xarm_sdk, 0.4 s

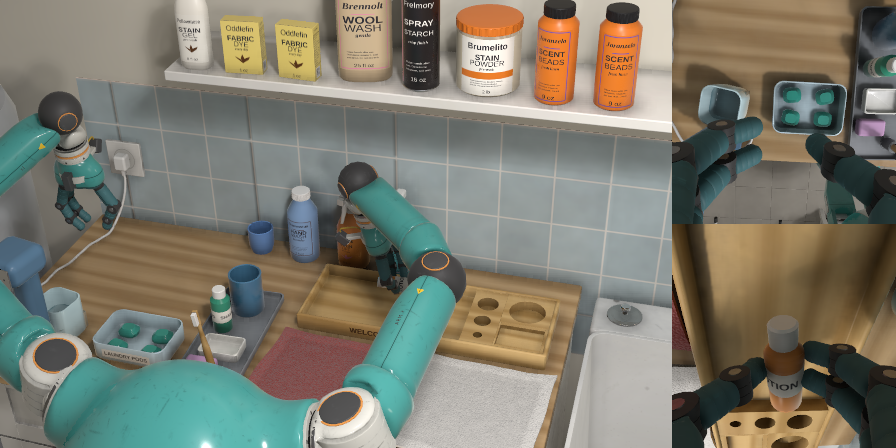R 643 -140 88, 11 -26 -96, 99 14 7, 23, tips 0 -20 145, 12 21 147, -12 19 147. L 436 363 274, 15 0 -99, 0 -100 0, 31, tips 0 25 145, 12 -23 146, -12 -24 147. Base. Camera -925 -591 1258, 79 29 -54, 31 -95 -5
right.set_servo_cartesian([643.2, -139.8, 87.7, 175.6, 15.6, 97.0])
right.set_gripper_position(154)
right.move_thumb(0.0, -19.9, 144.9)
right.move_index(11.5, 20.7, 146.6)
right.move_middle(-11.5, 19.3, 146.7)
left.set_servo_cartesian([436.5, 363.5, 274.0, -179.8, -8.4, -0.1])
left.set_gripper_position(210)
left.move_thumb(0.0, 24.7, 145.5)
left.move_index(11.5, -23.4, 146.5)
left.move_middle(-11.5, -23.7, 146.6)
base.move(0.0, 0.0, 0.0)

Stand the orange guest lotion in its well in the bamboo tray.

right.set_servo_cartesian([641.3, -174.9, 125.5, 162.4, 2.6, 83.4])
right.set_gripper_position(55)
right.move_thumb(0.0, -7.8, 140.5)
right.move_index(11.5, 11.0, 143.7)
right.move_middle(-11.5, 8.7, 143.5)
left.set_servo_cartesian([436.5, 362.8, 273.8, -179.7, -8.4, -0.1])
left.set_gripper_position(214)
left.move_thumb(0.0, 25.0, 145.6)
left.move_index(11.5, -23.8, 146.6)
left.move_middle(-11.5, -24.2, 146.5)
